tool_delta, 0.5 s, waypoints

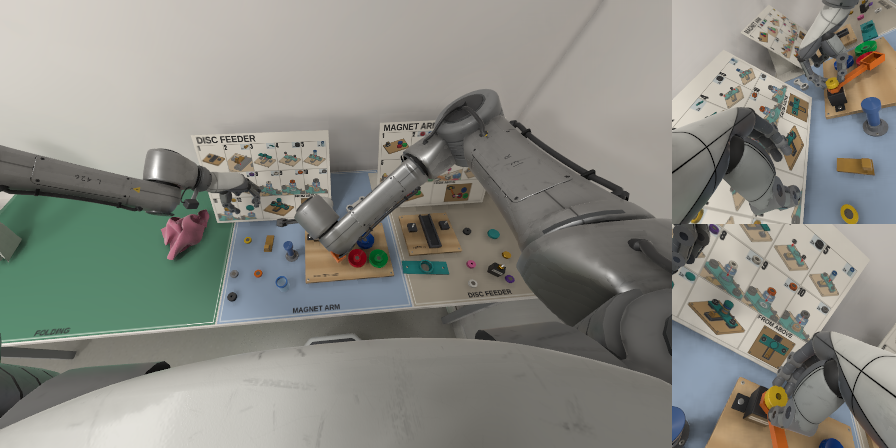R -54 609 392, -1 100 1, 7 -1 100, 21, tips 14 25 134, 26 64 136, 7 61 135, -11 47 60. L -282 561 427, 1 100 0, -81 1 -58, 41, tips 14 -22 134, 25 -79 136, 7 -80 135, -11 -43 71. Base. Head -5 57. Camera 693, 0 84 54, 100 0 0

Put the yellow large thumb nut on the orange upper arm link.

R499499501500500543485t498519495i498490496m499494497r500500500 L500500500500500500499t500500500i500500500r500500500
